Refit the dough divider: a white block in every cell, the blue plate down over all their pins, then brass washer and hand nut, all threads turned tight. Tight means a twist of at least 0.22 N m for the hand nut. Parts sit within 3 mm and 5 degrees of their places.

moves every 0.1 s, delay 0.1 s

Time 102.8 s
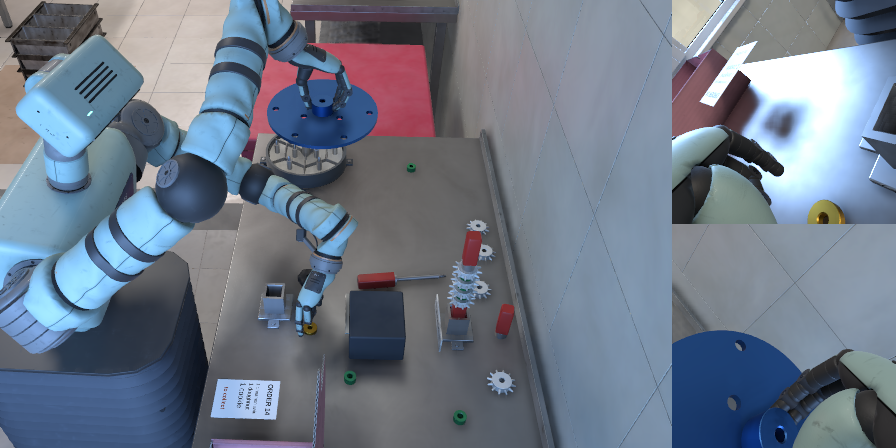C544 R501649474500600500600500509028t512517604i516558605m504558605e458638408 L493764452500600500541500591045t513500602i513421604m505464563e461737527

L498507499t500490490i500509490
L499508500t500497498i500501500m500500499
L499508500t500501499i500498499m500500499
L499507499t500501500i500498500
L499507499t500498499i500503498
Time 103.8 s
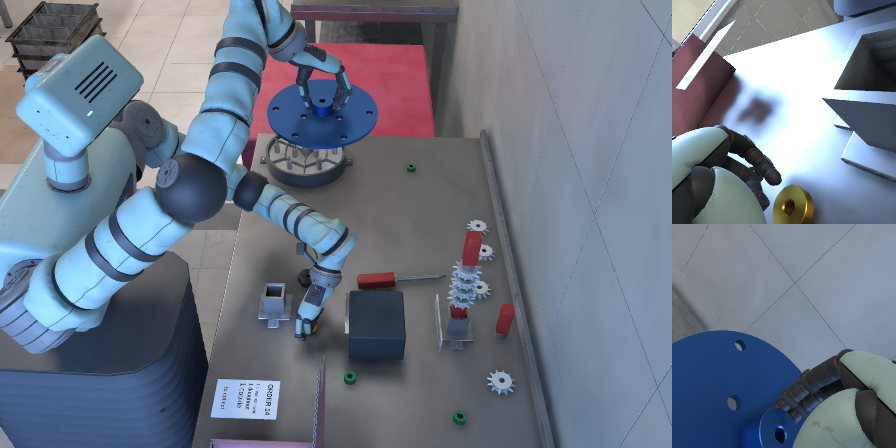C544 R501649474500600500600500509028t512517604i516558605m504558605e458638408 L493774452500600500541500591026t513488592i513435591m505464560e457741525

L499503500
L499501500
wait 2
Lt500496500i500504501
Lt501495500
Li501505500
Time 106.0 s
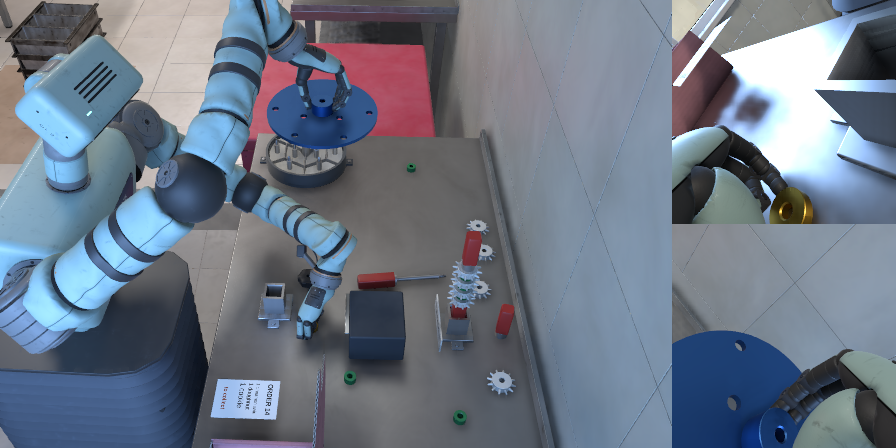C544 R501649474500600500600500509028t512517604i516558605m504558605e458638408 L493775452500600500541500591018t513486590i515447591m505464561e456742525

Lt500495499i501506498m500500497
hold
Lm500500497
L498498499
L498489499
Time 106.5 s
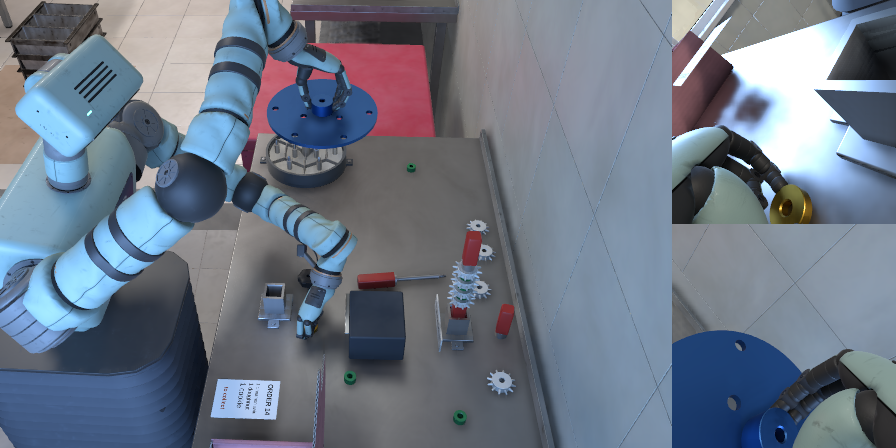C544 R501649474500600500600500509028t512517604i516558605m504558605e458638408 L493775452500600500541500591016t513483591i515446592m505463557e456742525

L499476501500499500500t500497498i501508497m500500498
L498463507500496500500e508488510
L495458515500493500500
L493465525500488500500m500499499
R498500499 L491474533500483500500
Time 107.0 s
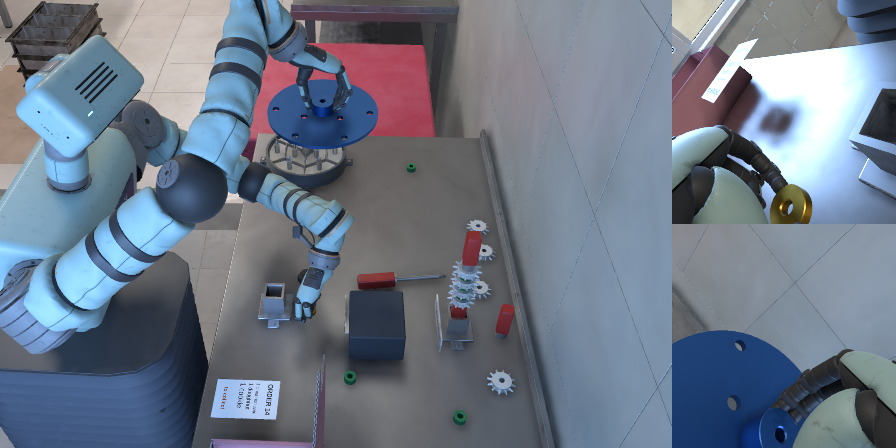C544 R501649474500600500600500509028t512517604i516558605m504558605e458638408 L492761456500600500536500593015t514483591i515446592m505463554e459737531

R498509499t502526492i501483495 L490482537500482500500
R498519499 L491487537500482501500e478498536
R499531498 L491489537500482501500e476498533
R499541498 L491490536501482501500e475495533
R498546498 L491490536501482500500e474493532
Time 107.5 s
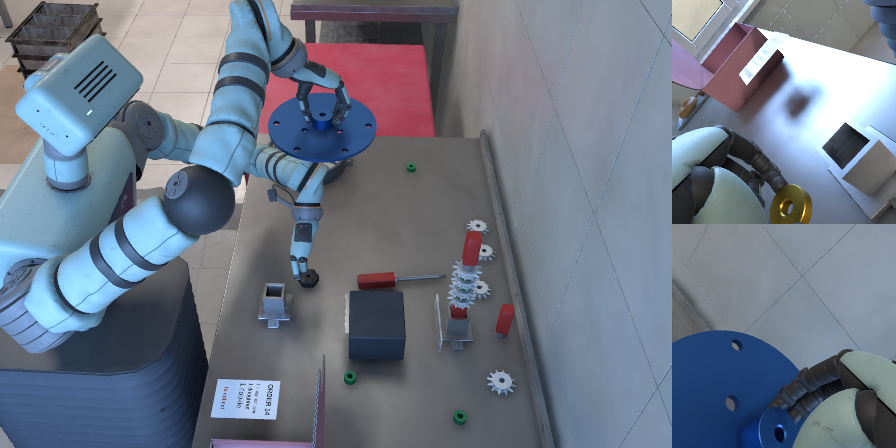C544 R501658474500600500600500509028t512517604i519558605m504558605e462642404 L487752476501600499503500600016t514483591i515446592m505463553e449734552

R498547498 L491489536500482500500e472491531
R498548499 L491489537500482501500e471489529
R498547499 L491489536501482501500e470488527
R498548498 L490489536501482500500e468487525
R498548498500499500500t503526492m500490496 L491489536500483500500e467487522
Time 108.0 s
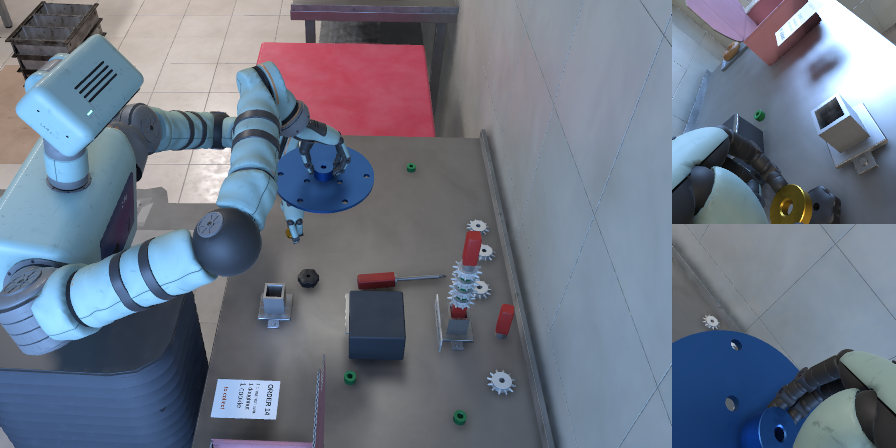C544 R501687474500600500600500509028t512517604i519558605m504558605e470656398 L483747496500600500468500595016t514483591i515446592m505463553e432729569

R498547499 L491489534500483500500e468488518
R498546499 L492490529501485500500
R498545499 L494493522501489500500
R499539498 L496495514500493500500
R499528498 L498497506
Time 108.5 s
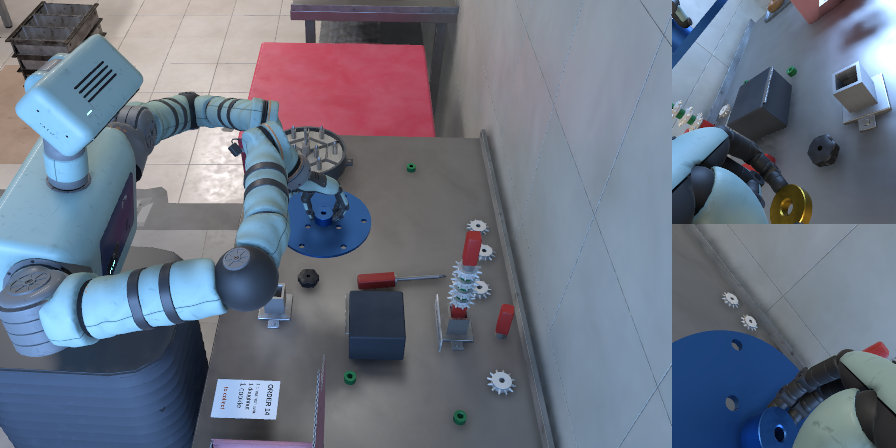C544 R501714474500600500600500509028t512517604i519558605m504558605e474672397 L479742514500600500442500581016t514483591i515446592m505463553e415723578

R498516499 L498498501501499500500
R499505499t504526492 L498498499
R499499499
hold
hold
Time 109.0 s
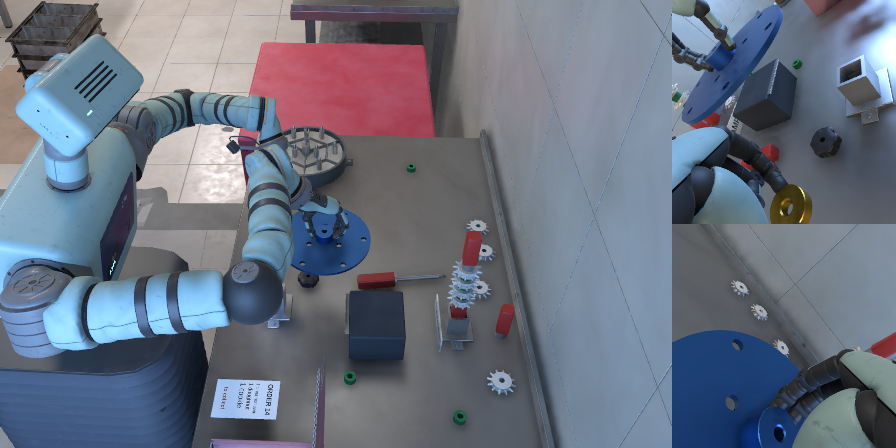C544 R501724474500600500600500509028t513517604i519558605m504558605e475678397 L478741516500600500439500579016t514483591i515446592m505463553e413722579

hold
hold
R498496497
hold
L499498499
hold
